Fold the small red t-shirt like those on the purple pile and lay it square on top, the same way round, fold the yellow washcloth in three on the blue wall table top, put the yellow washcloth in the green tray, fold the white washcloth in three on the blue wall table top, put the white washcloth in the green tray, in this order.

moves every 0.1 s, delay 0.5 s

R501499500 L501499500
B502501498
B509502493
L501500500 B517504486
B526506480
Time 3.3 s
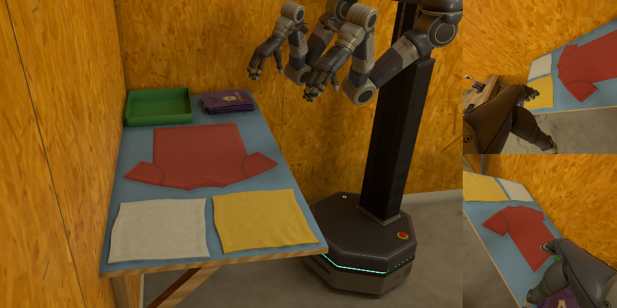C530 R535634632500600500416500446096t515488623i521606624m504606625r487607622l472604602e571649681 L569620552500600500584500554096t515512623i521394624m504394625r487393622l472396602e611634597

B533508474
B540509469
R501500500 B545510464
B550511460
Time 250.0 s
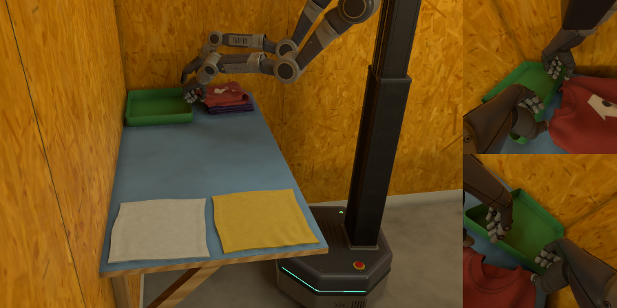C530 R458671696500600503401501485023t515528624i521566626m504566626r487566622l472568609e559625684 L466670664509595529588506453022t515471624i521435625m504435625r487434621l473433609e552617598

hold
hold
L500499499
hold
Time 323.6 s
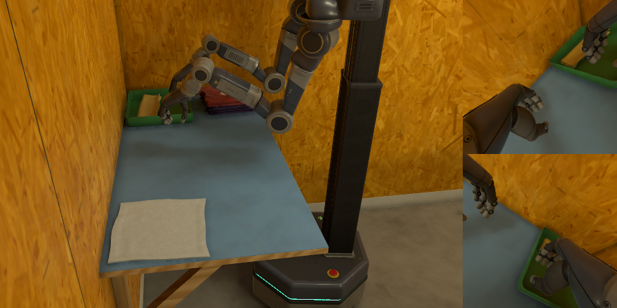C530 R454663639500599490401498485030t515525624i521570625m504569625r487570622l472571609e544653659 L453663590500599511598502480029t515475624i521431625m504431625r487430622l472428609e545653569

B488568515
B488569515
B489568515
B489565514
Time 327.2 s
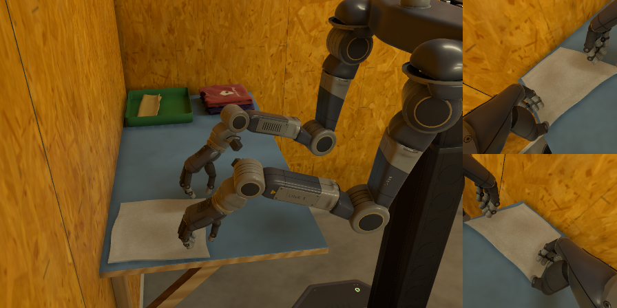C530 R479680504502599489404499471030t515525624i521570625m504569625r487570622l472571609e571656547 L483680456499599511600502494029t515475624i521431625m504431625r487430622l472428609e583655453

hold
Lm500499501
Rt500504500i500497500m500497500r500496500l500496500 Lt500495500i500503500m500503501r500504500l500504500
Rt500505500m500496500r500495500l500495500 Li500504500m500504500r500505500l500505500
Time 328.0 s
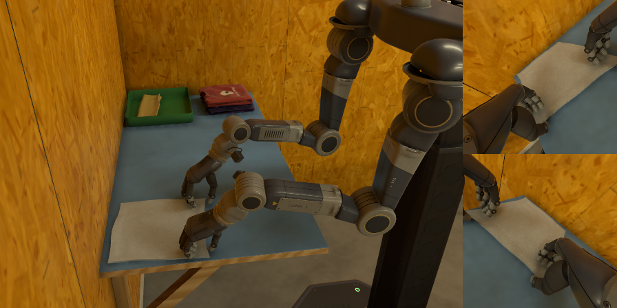C530 R479686504501599489404498472027t515527624i521568625m504568625r487568622l472569609e573657548 L483686456498599511600503494025t515473624i521433625m504432625r487433622l472431609e585656453

Rt500504500i500496500m500497501r500494500l501494500 Lt500496500i500505500m500504501r500505500l500506500
Ri500496500m500496500r500494500l500494500 Lt500496500i500505500m500504501r500505500l500506500
Rt500504500i500496500m500496500r500494499l500495500 Lt500496500i500505500m500505500r500505500l500506500
Rt500504500i500496500m500496500r500493499l500494500 Lt500495500i500506500m500505500r500506500l500506500
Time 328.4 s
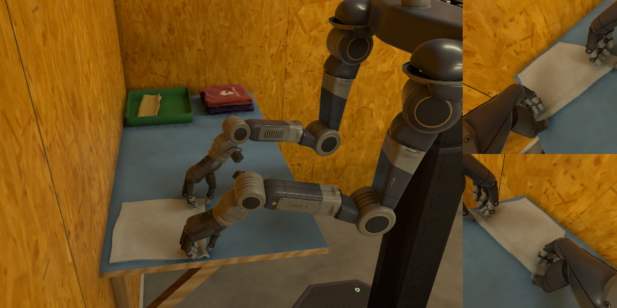C530 R479686504501599489404498472018t515531624i521564625m504564625r487562622l472563609e573657548 L483686456498599511600503494017t515468624i521437625m504437625r487438622l473437610e585656453

Rt500504500i500496500m500496501r500494499l500494500 Lt500495500i500506500m500505500r500506500l500506500
Rt499504500i500496500m500497501r500494500 Lt500494499i500507499m500505500r500506500
Rt499505500i500495500m500496500 Lt500492499i500508498m500505500r500505499
Rt499506500i500495500m500495500 Lt500495499i500503499m500505500
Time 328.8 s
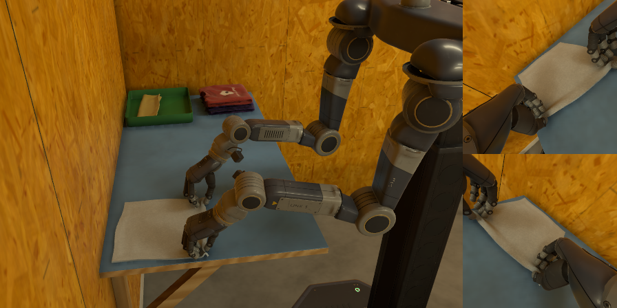C530 R479686504501599489404498472008t516536624i521559625m504558625r487554622l472555609e573657548 L483686456498599511600503494006t515463625i521443626m504443625r487445622l472446610e585656453

Rt500508499i500494499 Li500504499m500501500
Rt500504499i499493499m499500500 Lt501483494i499511496m500504498r500501500
Lt503471488i498517493m500507496
Rt501517494i499491497m500495498 Lt504463482i497521491m500510495
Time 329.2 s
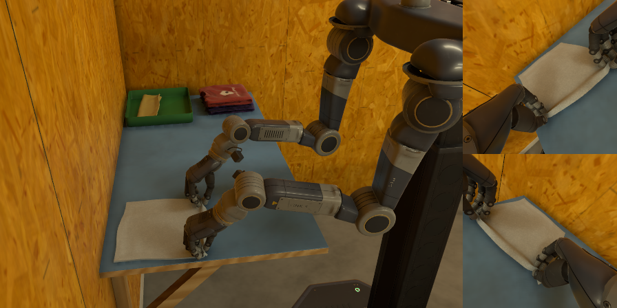C530 R479686504501599489404498472003t515537625i521556626m504555625r487548622l472550609e573657548 L483686456498599511600503494002t515463626i521446626m504446626r487451622l472451610e584656453

Rt502529488i499486494m501492497
Rt504538481i498481491m501489495 Li497521490
hold
Li496520491
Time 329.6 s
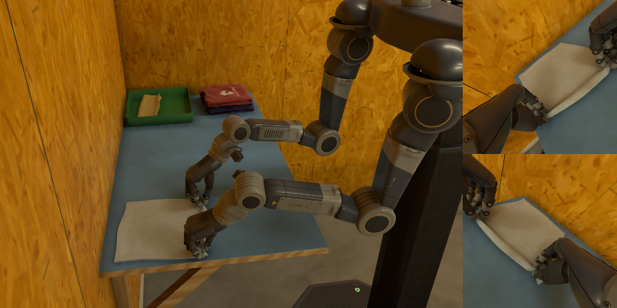C530 R479686504501599489404498472002t515537626i521553626m504555626r487548622l472549609e573657548 L483686456498599511600503494000t515462625i522447626m504447625r487453621l472451610e584656453

hold
hold
hold
hold
hold
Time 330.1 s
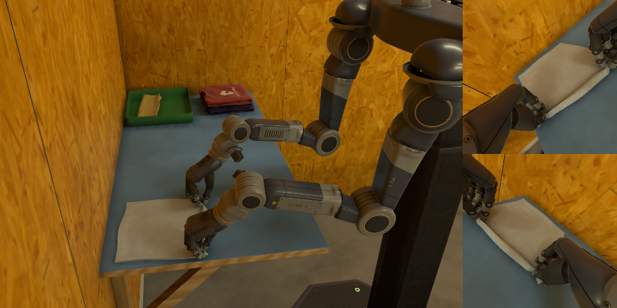C530 R479686504501599489404498472000t516539625i522553626m504554626r487547622l472549609e573657548 L483686457498599511600503494000t513459625i522448626m503448625r487453621l472451610e584656453

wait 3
L502503498499500499500
hold
hold
L502503498500500499500
hold
hold
R502498501 L503498498
R503494501501500499500 L505493499499500498500
R504491502501500499500 L506491500
R505489502501500499500 L507490501500500499500
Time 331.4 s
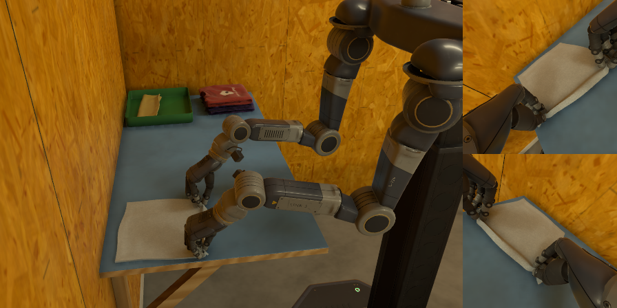C530 R479686504501599489404498472000t516539625i522553626m504554626r487547622l472549609e573657547 L483686457498599511600503494000t513459625i522448626m503448625r487453621l472451610e584656453

R508492503 L510493502
R510496503500499500500 L511495503500499500500
R511498504 L514498504
R512498504500499500500 L515499504500499500500
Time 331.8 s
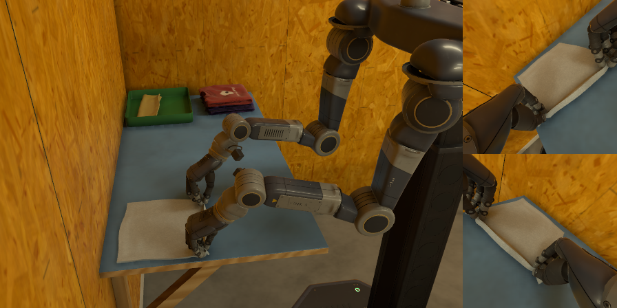C530 R480683505502599490404499472000t516539625i522553626m504554626r487547622l472549609e572657547 L485683457500599510600500494000t513459625i522448626m503448625r487453621l472451610e584656453

R514498505 L517498504
R516499506500499500500 L518498505500499500500
R517499506 L519499506
R518499506 L520499506
